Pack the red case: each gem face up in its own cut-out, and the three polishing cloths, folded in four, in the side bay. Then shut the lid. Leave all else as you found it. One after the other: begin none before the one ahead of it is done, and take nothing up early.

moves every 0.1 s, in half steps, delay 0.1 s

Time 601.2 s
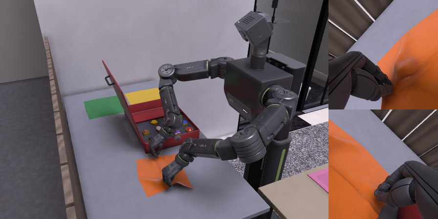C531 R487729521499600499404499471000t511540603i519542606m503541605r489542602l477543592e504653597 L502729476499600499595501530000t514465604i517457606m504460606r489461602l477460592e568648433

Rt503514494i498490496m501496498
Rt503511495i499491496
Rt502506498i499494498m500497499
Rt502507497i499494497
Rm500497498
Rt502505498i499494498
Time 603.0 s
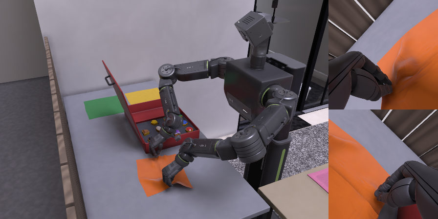C531 R487729521499600499404499471000t511540603i518542605m503542606r489542602l477543592e504653597 L502729476499600499595501530000t514465604i517457606m504460606r489461602l477460592e568648433

Rt503506498i500494498
Rt504516493i499489496m501494497
hold
Rt503506498i499494498m501497499
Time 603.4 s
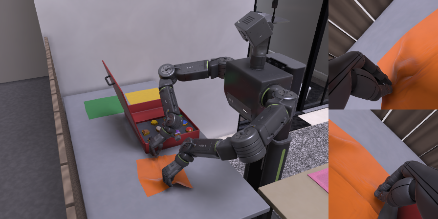C531 R487729521499600499404499471000t511541603i517541605m504543606r489542602l477543592e504653597 L502729476499600499595501530000t514465604i517457606m504460606r489461602l477460592e568648433

Rt503503499i500496499
Rt503502499i500497499
Rt502501500i500498499m500497499
Rt502503499i499497499
Rm500498498
Rt502499500i500499500m500499499
Rt503502499i500497499m500498498
Rt503506498i499495498m500496498
Rt503509497i499494498
Rt503510496i499493497m501496498
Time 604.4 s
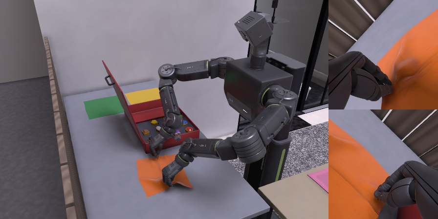C531 R487729521499600499404499470000t510541603i518541605m503542605r489542602l477543592e504653597 L502729476499600499595501530000t514465604i517457606m504460606r489461602l477460592e568648433

Rt503506498i499495498m501497498
Rt502498501i499500500m501498499
Ri499500500
Rt503504499i499497499m500497499
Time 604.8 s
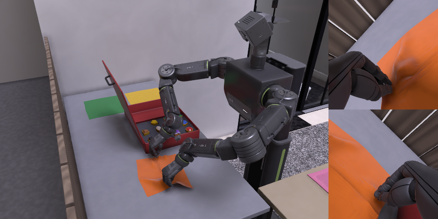C531 R487729521499600499404499471000t510541603i517541605m503543606r489542602l477543592e504653597 L502729476499600499595501530000t514465604i517457606m504460606r489461602l477460592e568648433

Rt503504499
Rt503502499i500497499
Rt503500500i500498500m501498499
hold
Rt503503499i499497499m501497498
hold
Rt503504498
Rt503506498i500496498m500496498
Rt504508497i500495498
Rt504512495i499492497m501494497
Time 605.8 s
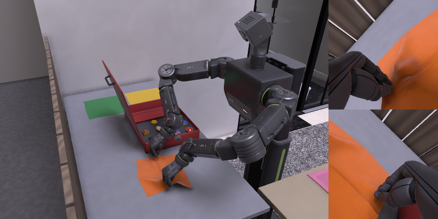C531 R487729521499600499404499471000t510541603i518540605m503543606r489542602l477543592e504653597 L502729476499600499595501530000t514465604i517457606m504460606r489461602l477460592e568648433

hold
Rt503508497i499495498m501495498
Rt503503499i499497499m500496498
Rt503502499i499498499m500497498
Rt503502499
Rt503506498i499496498m501496498
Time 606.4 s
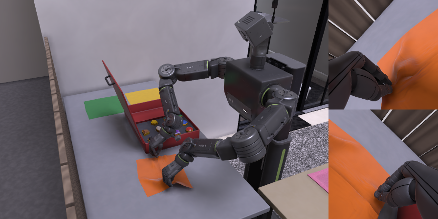C531 R487729521499600499404499470000t510540603i517539604m503543606r489542602l477543592e504653597 L502729476499600499595501530000t514465604i517457606m504460606r489461602l477460592e568648433

Rt504511496i499494498m501495498
hold
Rt504506498i500497499m500496498
Rt503504499i500497499
Rt503503499i500498499
Rt503501500i500499500m501497499
Rt503500500
hold
Rt503500500
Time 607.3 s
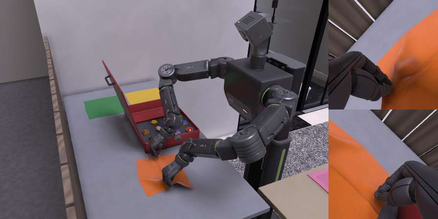C531 R487729521499600499404499471000t510540603i518540605m503543606r489542602l477543592e504653597 L502729476499600499595501530000t514465604i517457606m504460606r489461602l477460592e568648433

Rt503502499m500497498
Rt503503499i500498499
Rt503505499i499497499m500496498
Rt503504499m501497498
Rt503501500i499500500m501498499
hold
Rt503503499i500498499m500496498
Rt503504499i500497499
Rt504506497i500496498
Rt504507497
hold
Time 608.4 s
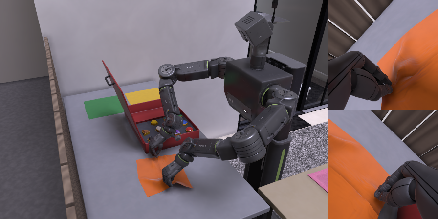C531 R487729521499600499404499470000t510541603i518540605m502543606r489542602l477543592e504653597 L502729476499600499595501530000t514465604i517457606m504460606r489461602l477460592e568648433

Rt504513494i499492497m501493497
Rt504514494
Rt504511495i498494497m502494497
R492502499t503508496i498496498m501496497r500501500l499502500
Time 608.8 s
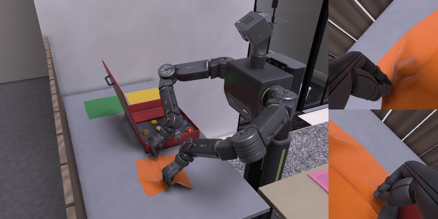C531 R487729521499600499404499471000t511542602i519538604m502543606r489542602l477543592e504653597 L502729476499600499595501530000t514465604i517457606m504460606r489461602l477460592e568648433

R474506492t503497500i499505501m500504499r500507500l499507501e498494491
R451512484t503484502i501515502m500507499r500514500l500512500e498496477
R429518478t503479502i500518502m500511500l500514500
R421526477i501516501m500509500r500508500
